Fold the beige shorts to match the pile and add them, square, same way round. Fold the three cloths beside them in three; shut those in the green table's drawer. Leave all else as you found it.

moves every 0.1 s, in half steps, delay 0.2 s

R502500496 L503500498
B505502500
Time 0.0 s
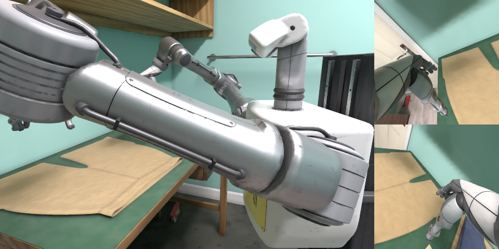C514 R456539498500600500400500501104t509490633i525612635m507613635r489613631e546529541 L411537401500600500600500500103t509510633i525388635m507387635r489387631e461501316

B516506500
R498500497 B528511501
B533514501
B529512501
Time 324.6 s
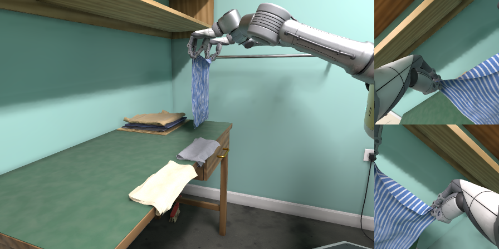C514 R528498606460591514414458530000t517540633i525551635m505552636r488552632e658475596 L506493555461591516583542464000t518455635i526444636m507449635r489449631e562474450

R528514485t505540478 L528516485t506456474
R528514485t505540478 L528518485t506456474
R527516486500500497500t505540478 L530518486499500498500t506456474
R528516488t505540478e515500507 L528520488t506456474
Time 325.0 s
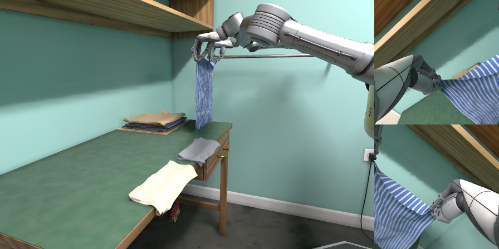C514 R533502604461591514414459530000t517540633i525551635m505552636r488552632e663477599 L512497553462591517584542465000t518455635i526444636m507449635r489449631e560475446

R528516488499500498500t505540478e516498506 L528518488498500497500t506456474
R528518488499500498500t505540478e516506508 L528518488t506456474
R529518489498500497500t505540478e516508508 L529518489t506456474
R527518490t505540478 L529520489499500498500t506456474
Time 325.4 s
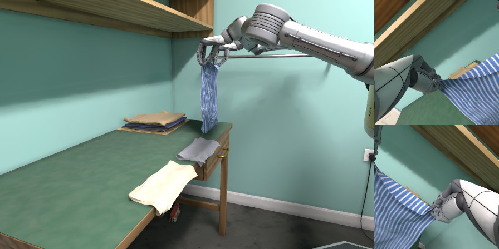C514 R538506602462591513414460531000t517540633i525551635m505552636r488552632e668477602 L518502551463592516584540464000t518455635i526444636m507449635r489449631e559475444

R529518492t505540478 L529520489499500496500t506456474e499502498
R527518490500500497500t505540478 L530518491t506456474
R529518492t505540478 L530516491t506456474
R527518490498500497500t505540478 L529518492499502498500t506456474
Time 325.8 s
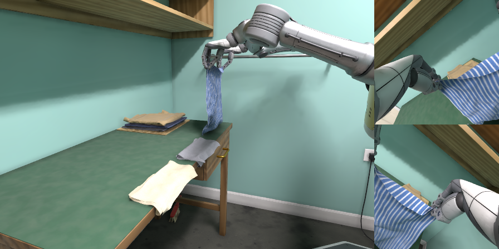C514 R544510601463592513413461531000t517540633i525551635m505552636r488552632e673478604 L523506550465592515585539464000t518455635i526444636m507449635r489449631e559476442

R527518490t505540478 L527518490498500497500t506456474
R527520490t505540478 L529520489498500497500t506456474
R527520490500498497500t505540478 L529520489t506456474
R527520490t505540478 L527520490t506456474
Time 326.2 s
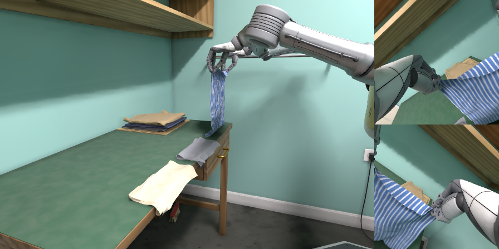C514 R550514600464593512413462531000t517540633i525551635m505552636r488552632e677480606 L529510548466593515585537464000t518455635i526444636m507449635r489449631e558476442

R526518489500500497500t505540478 L526520489499500498500t506456474
R528520488t505540478 L528520488t506456474
R526520489499500498500t505540478 L526520489t506456474e498504501
R527520490499500498500t505540478 L527520490500500497500t506456474e500502503
